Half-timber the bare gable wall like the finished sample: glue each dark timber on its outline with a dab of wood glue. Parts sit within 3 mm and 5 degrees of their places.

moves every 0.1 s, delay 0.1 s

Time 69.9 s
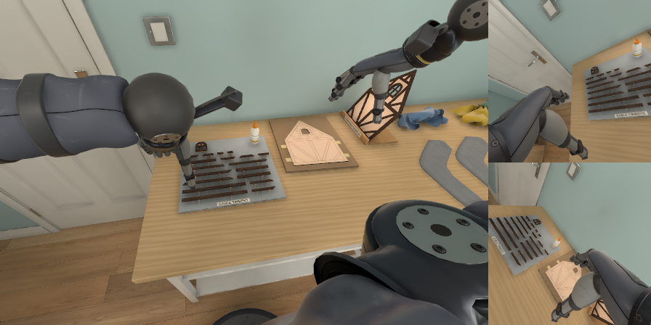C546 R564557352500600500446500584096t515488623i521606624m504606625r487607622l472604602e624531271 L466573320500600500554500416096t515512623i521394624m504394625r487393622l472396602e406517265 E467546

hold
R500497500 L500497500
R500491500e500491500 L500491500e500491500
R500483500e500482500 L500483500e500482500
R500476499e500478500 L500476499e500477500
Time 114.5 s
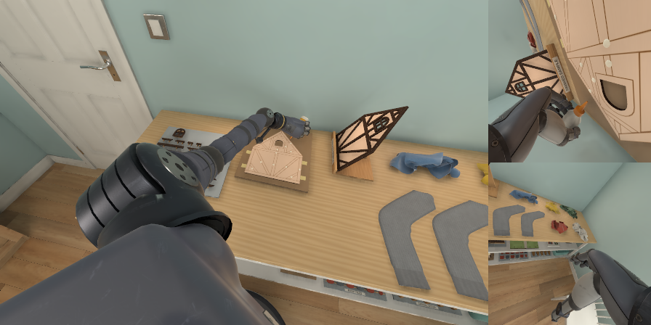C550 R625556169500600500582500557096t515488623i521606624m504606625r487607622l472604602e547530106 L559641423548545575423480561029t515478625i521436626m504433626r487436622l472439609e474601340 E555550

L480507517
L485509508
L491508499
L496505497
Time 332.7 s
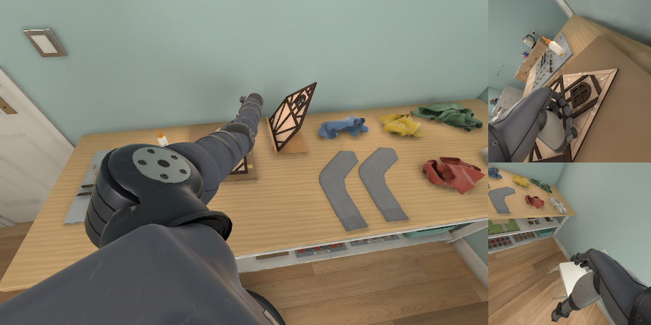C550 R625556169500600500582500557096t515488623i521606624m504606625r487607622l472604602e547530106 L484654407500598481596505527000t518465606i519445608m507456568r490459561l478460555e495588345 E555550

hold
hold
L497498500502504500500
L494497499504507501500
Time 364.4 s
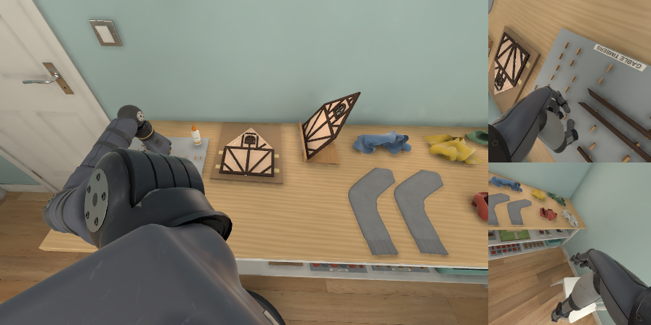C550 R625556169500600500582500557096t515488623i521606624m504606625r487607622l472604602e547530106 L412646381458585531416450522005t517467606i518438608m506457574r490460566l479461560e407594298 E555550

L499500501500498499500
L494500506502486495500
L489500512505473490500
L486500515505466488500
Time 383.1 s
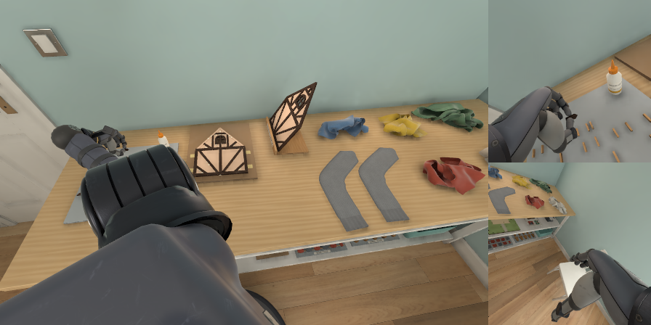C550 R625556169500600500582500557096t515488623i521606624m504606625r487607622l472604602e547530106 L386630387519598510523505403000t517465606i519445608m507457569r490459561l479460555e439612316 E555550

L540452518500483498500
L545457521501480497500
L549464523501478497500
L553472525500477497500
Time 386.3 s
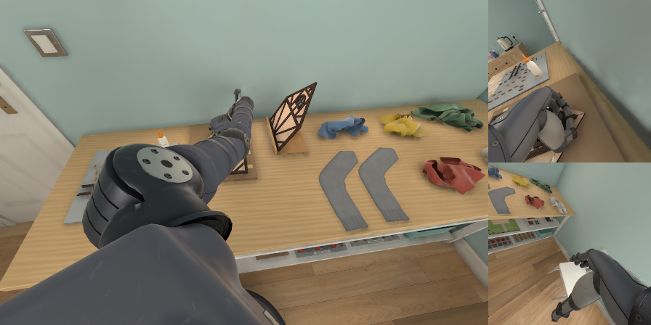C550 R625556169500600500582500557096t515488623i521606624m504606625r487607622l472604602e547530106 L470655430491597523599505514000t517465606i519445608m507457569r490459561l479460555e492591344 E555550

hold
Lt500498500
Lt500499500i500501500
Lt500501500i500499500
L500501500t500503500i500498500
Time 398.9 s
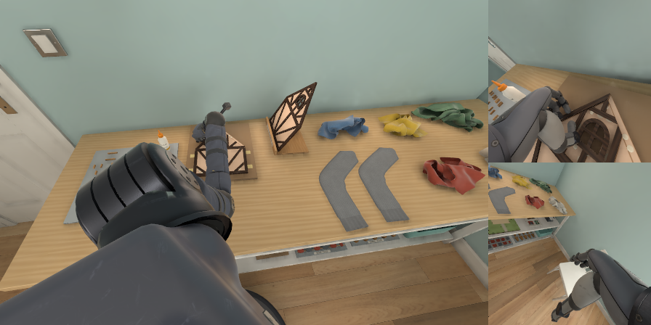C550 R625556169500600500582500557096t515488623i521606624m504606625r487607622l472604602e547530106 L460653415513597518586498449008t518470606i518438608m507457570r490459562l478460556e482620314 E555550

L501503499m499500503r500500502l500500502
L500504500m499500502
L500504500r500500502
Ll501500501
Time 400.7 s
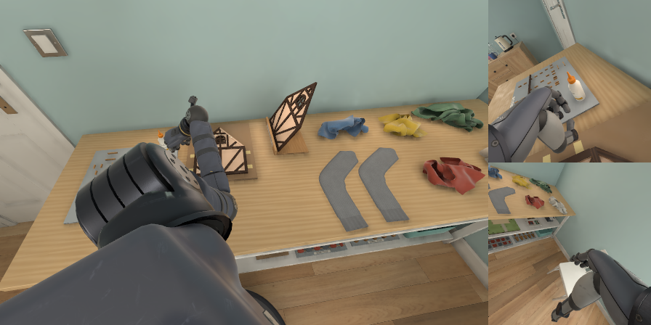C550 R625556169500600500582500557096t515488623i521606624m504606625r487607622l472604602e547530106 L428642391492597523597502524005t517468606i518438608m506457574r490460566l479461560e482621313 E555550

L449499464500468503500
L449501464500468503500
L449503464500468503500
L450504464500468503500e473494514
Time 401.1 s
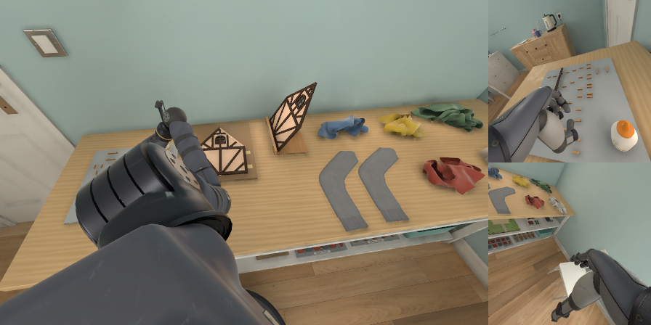C550 R625556169500600500582500557096t515488623i521606624m504606625r487607622l472604602e547530106 L405642375479596517575505565005t517468606i518438608m506457574r490460566l479461560e475619318 E555550

L450504465501467503500e474490518
L450506465501467503500e475484524
L452510466500467502500
L456513469500467502500
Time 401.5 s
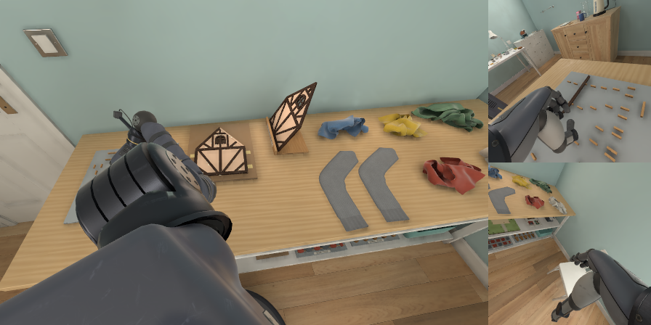C550 R625556169500600500582500557096t515488623i521606624m504606625r487607622l472604602e547530106 L381645357469595503529506595005t517468606i518438608m506457574r490460566l479461560e463613327 E555550

L461514473501469503500
L470515479501475502500
L479514485500482502500
L488510492500489501500
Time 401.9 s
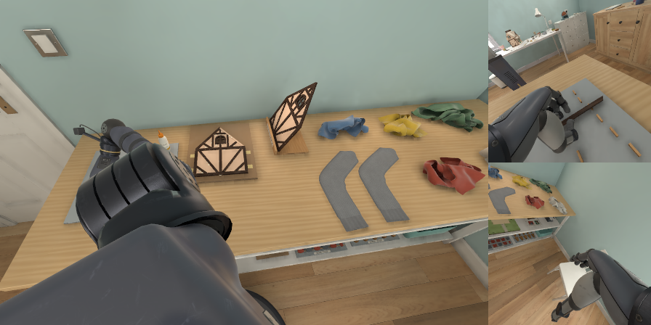C550 R625556169500600500582500557096t515488623i521606624m504606625r487607622l472604602e547530106 L367651347467594492491506599005t517468606i518438608m506457574r490460566l479461560e447605331 E555550

L495504497500495501500
hold
L501499500500500500500
hold
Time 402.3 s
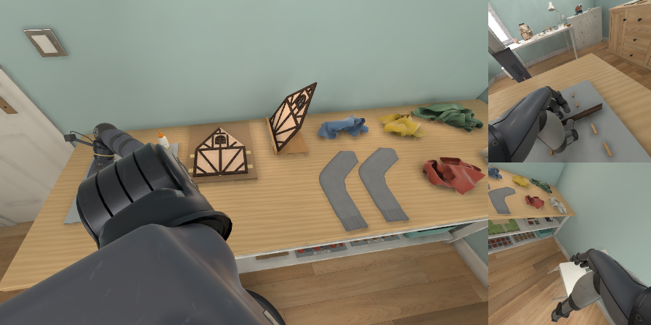C550 R625556169500600500582500557096t515488623i521606624m504606625r487607622l472604602e547530106 L366652346467594490486506599005t517468606i518438608m506457574r490460566l479461560e444604331 E555550

L501502500
L501504499501500500500
L501505498
L501506499
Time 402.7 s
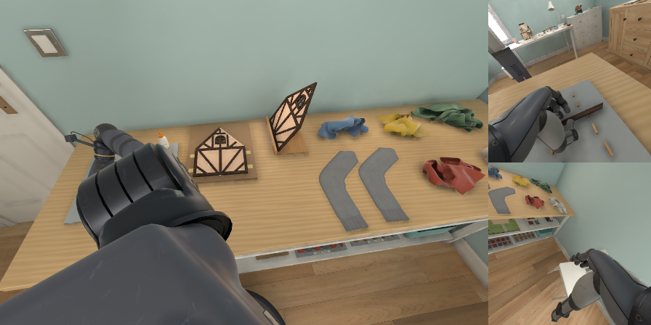C550 R625556169500600500582500557096t515488623i521606624m504606625r487607622l472604602e547530106 L366654346467594491486505599005t517468606i518438608m506457574r490460566l479461560e445604331 E555550

L501506500
L500503500
hold
hold
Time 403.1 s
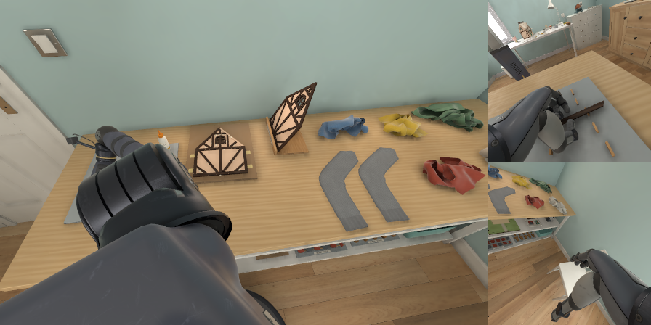C550 R625556169500600500582500557096t515488623i521606624m504606625r487607622l472604602e547530106 L366655346467594491486505599005t517468606i518438608m506457574r490460566l479461560e444604331 E555550

hold
Lt500495500i500506499
hold
hold
Li501505500
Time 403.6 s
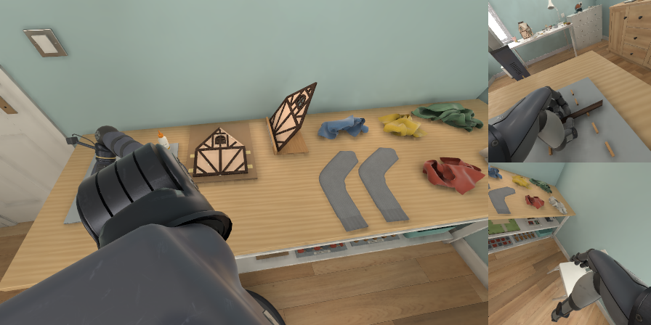C550 R625556169500600500582500557096t515488623i521606624m504606625r487607622l472604602e547530106 L366655346467594491486505599000t517464606i518442608m506457574r490460566l479461560e444604331 E555550

Lt500503499i500501499
Lt500501499i500502499m500500498r500500498l500500498
Lt500499499i500502499m500500497r500500497l501500497
hold
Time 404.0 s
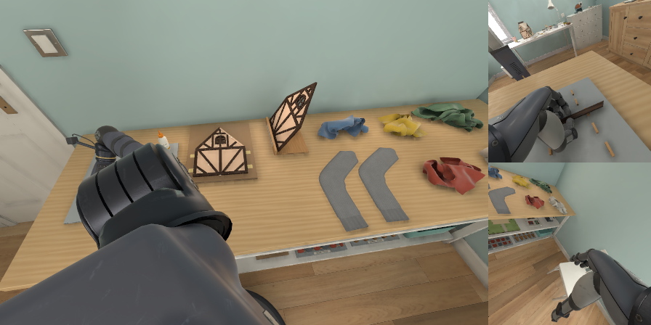C550 R625556169500600500582500557096t515488623i521606624m504606625r487607622l472604602e547530106 L366655346467594491486505599000t517465606i519444608m506457571r490460563l479461557e444604331 E555550

Li500502499m500500497r500499498l501499498
Lt500498499i500503499r500499498
Lm500499498l500499499
L501496500l500500499
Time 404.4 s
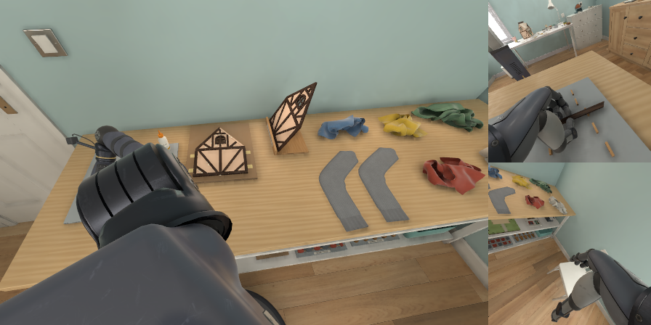C550 R625556169500600500582500557096t515488623i521606624m504606625r487607622l472604602e547530106 L366655346467594491486505599000t517465606i519444608m506457569r491459562l479460556e444604331 E555550

L502490501
L505481503500502500500
L510471506500506500500e521501508
L516464509500514500500e537502512
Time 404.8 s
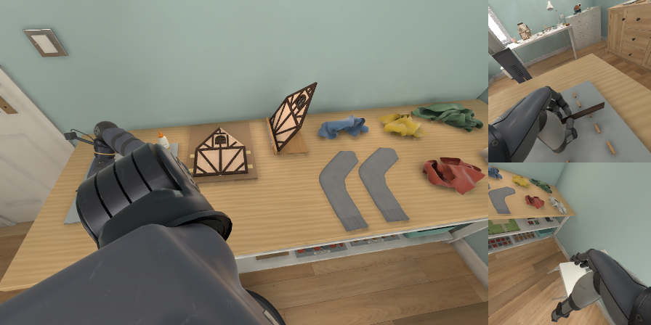C550 R625556169500600500582500557096t515488623i521606624m504606625r487607622l472604602e547530106 L370645348467594494493504600000t517465606i519445608m506456568r491459561l479460555e450605332 E555550

L523460512500525500500e549506507
L529460515500532500500
L532462517500535500500
L533467519500536500500
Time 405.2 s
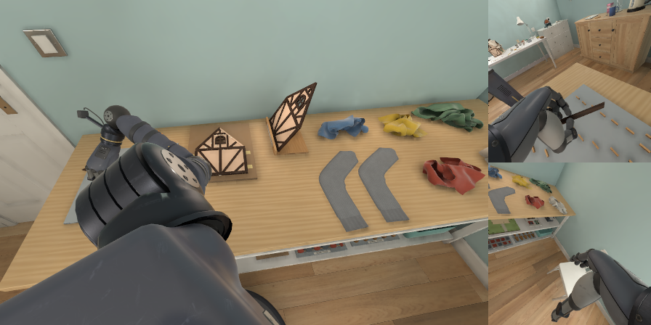C550 R625556169500600500582500557096t515488623i521606624m504606625r487607622l472604602e547530106 L380630354467594508533504594000t517465606i519445608m506456568r491459561l479460555e469609332 E555550

L535471521501537500500
L536475522501537500500
L537478522501536500500e523512480
L537481522500536500500
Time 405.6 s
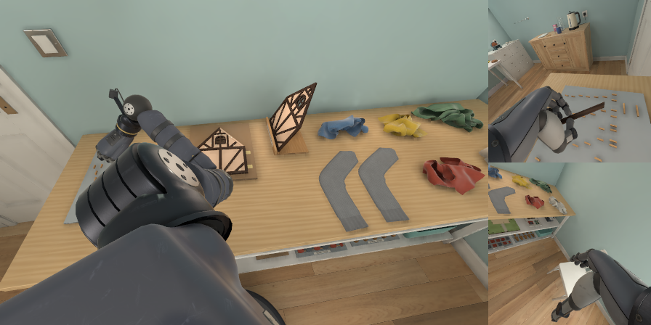C550 R625556169500600500582500557096t515488623i521606624m504606625r487607622l472604602e547530106 L396619364476594525577503563000t517465606i519445608m506456568r491459561l479460555e482614324 E555550

L537484523500536500500
L538487524501536500500e510508483
L538490525501536500500e501511481
L538493525501536500500e498509484
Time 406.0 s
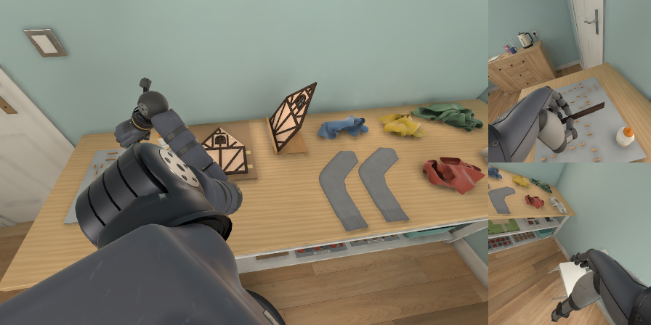C550 R625556169500600500582500557096t515488623i521606624m504606625r487607622l472604602e547530106 L413613374492594534599503514000t517465606i519445608m506456568r491459561l479460555e486618316 E555550

L538496525501536499500e498506488
L539499525501536499500e497505491
L539501525501536499500
L538504526500536499500
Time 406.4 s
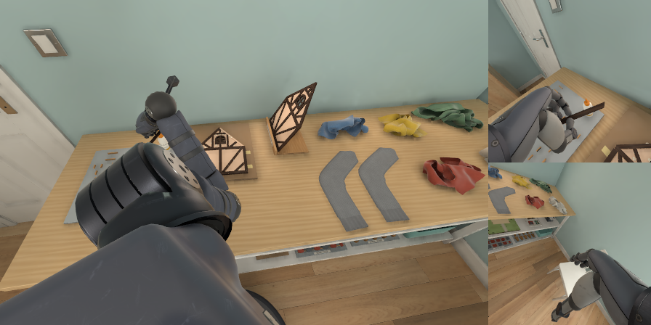C550 R625556169500600500582500557096t515488623i521606624m504606625r487607622l472604602e547530106 L431611385512593534592503461000t517465606i519445608m506456568r491459561l479460555e485621312 E555550

L538506527500536500500
L538509527501536499500
L537512526501536499500
L537515526501536499500
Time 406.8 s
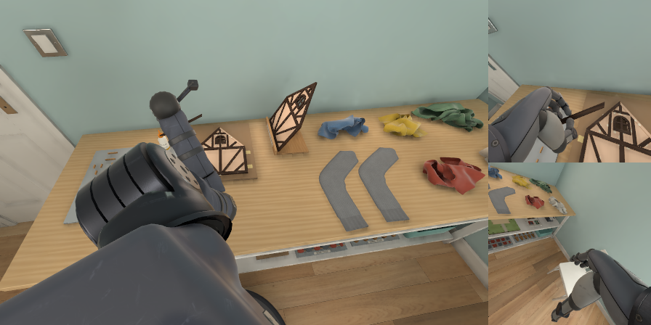C550 R625556169500600500582500557096t515488623i521606624m504606625r487607622l472604602e547530106 L449615396527593523559503419000t517465606i519445608m506456568r491459561l479460555e481621312 E555550

L536518526501535499500
L536521526501535499500
L535523525500536499500
L534526525500536499500
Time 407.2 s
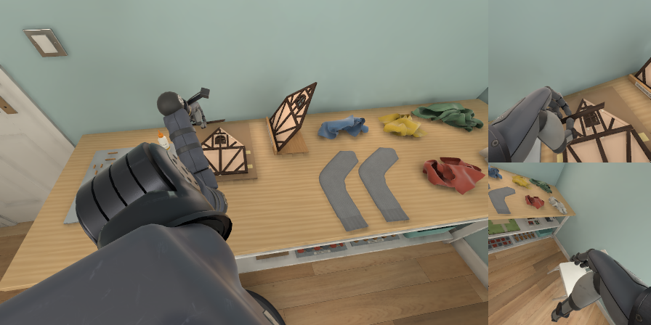C550 R625556169500600500582500557096t515488623i521606624m504606625r487607622l472604602e547530106 L465623406536593506509503400000t517465606i519445608m506456568r491459561l479460555e474620316 E555550

L532530524501535499500
L531533523501535499500
L529535521500534499500
L525535519500531499500
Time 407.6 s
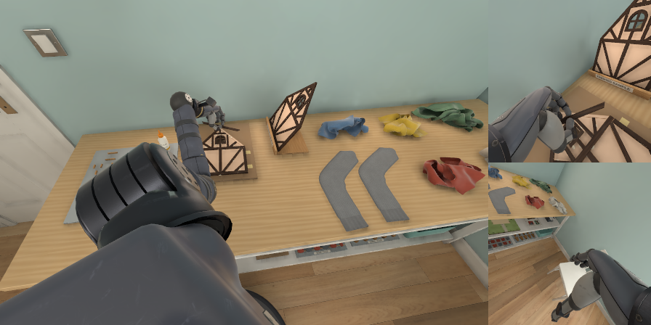C550 R625556169500600500582500557096t515488623i521606624m504606625r487607622l472604602e547530106 L480637415535593487457504410000t517465606i519445608m506456568r491459561l479460555e467613326 E555550

L520534515501527500500
L514531511501521500500
L509526507500512500500
L505517504500505500500
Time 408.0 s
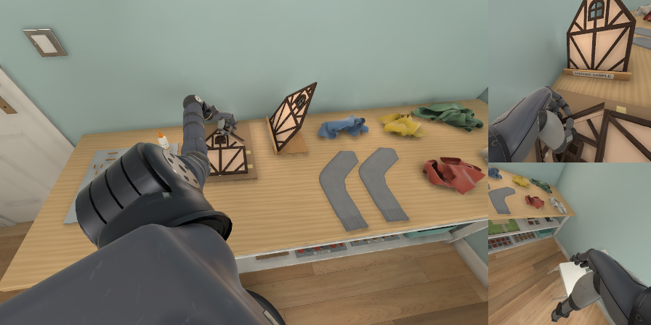C550 R625556169500600500582500557096t515488623i521606624m504606625r487607622l472604602e547530105 L487650420530593477431505428000t517465606i519445608m506456568r491459561l479460555e464603338 E555550

L502508501
hold
L499501500500500500500
hold
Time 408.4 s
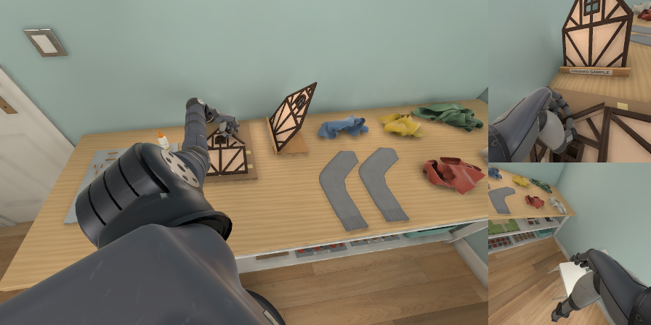C550 R625556169500600500582500557096t515488623i521606624m504606625r487607622l472604602e547530106 L487652420529593477430505429000t517465606i519445608m506456568r491459561l479460555e464602339 E555550

hold
hold
L501502501
L501504501501501500500
L500505501
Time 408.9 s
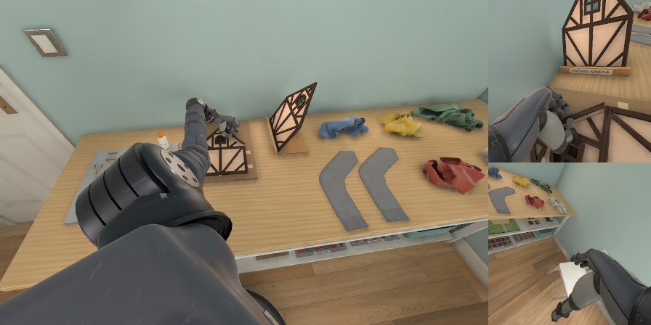C550 R625556169500600500582500557096t515488623i521606624m504606625r487607622l472604602e547530106 L487653420529593477429505429000t517465606i519445608m506456568r491459561l479460555e464601339 E555550

L500505501
L500504501
L500503500
L500500500
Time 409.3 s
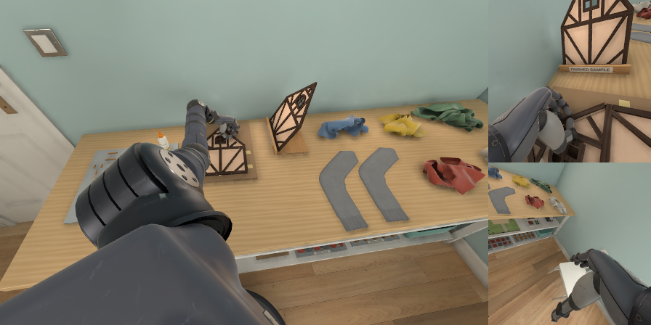C550 R625556169500600500582500557096t515488623i521606624m504606625r487607622l472604602e547530106 L487655421529593478429505430000t517465606i519445608m506456568r491459561l479460555e464601340 E555550

L500499499
L499499499
L499499498
L499501498
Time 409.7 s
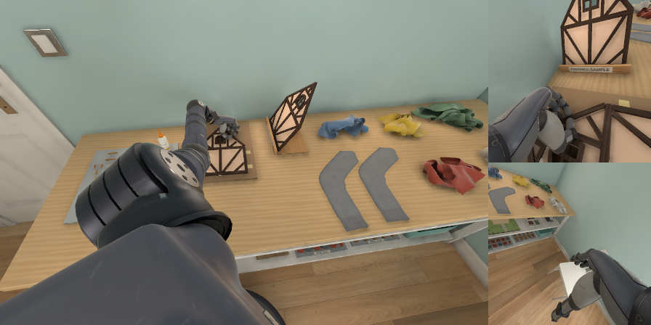C550 R625556169500600500582500557096t515488623i521606624m504606625r487607622l472604602e547530106 L487654420529593478429505430000t517465606i519444608m506456568r491459561l479460555e464602339 E555550

hold
L500501500
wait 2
L500500500
hold
L499499499500499500500
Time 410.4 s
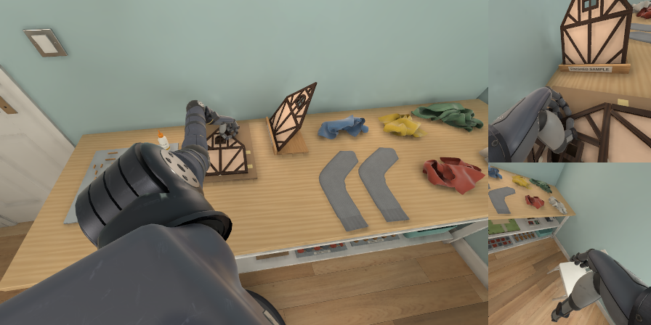C550 R625556169500600500582500557096t515488623i521606624m504606625r487607622l472604602e547530106 L487655420529593478429505430000t517465606i519444608m506456568r491459561l479460555e464602339 E555550

L498499499500497500500
L499501499
L500502500
hold
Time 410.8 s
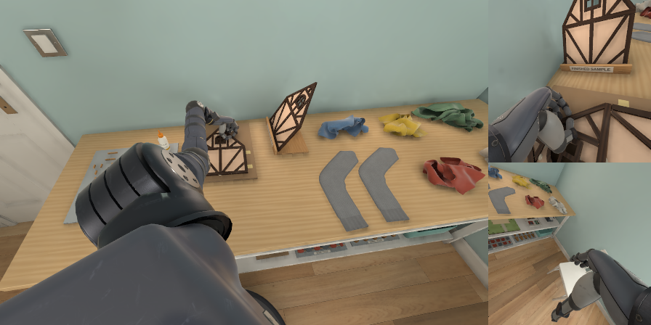C550 R625556169500600500582500557096t515488623i521606624m504606625r487607622l472604602e547530106 L487655420530593479431505428000t517465606i519444608m506456568r491459561l479460555e464603338 E555550

L500502500
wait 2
Lt500499500i500501499
Lt499500500i500501500
Lt500502500i500498500
Lt500503500i500497500
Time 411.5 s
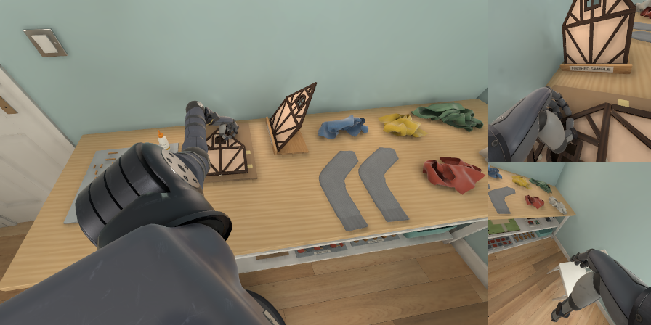C550 R625556169500600500582500557096t515488623i521606624m504606625r487607622l472604602e547530106 L487655420529593478431505428000t517465605i519444608m506456568r491459561l479460555e464603338 E555550

L500501500t500505502i499495500
Lt500505502
Lt500505501
hold
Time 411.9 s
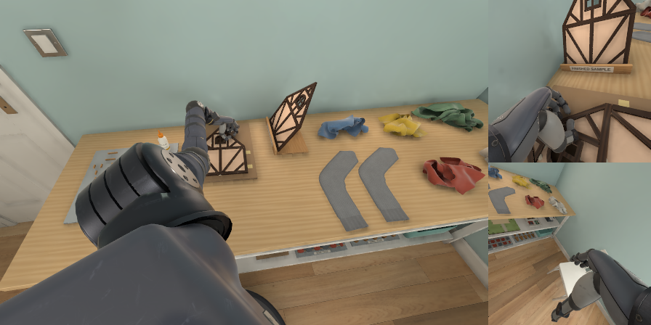C550 R625556169500600500582500557096t515488623i521606624m504606625r487607622l472604602e547530106 L487654420529593478431505428006t518469605i518439609m506456568r491459561l479460555e464603338 E555550

L499500499t499504501
L499498499499500501500
L496497496498501503500
L492497492496503505500
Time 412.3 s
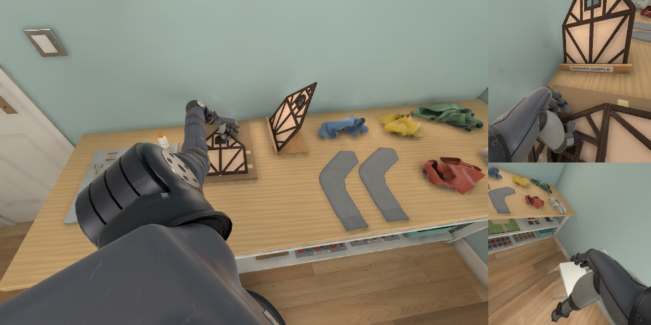C550 R625556169500600500582500557096t515488623i521606624m504606625r487607622l472604602e547530106 L486654419527593477430503428009t517471606i518439609m506456568r491459561l479460555e464603338 E555550

L492499492495503504500t500498500i500499500m500500501r500500501l500500501
L495500496t500496499i500499499m500500502r500500502l500500502
L499503499t500497500
L500504500m500500502r499500502l500500502
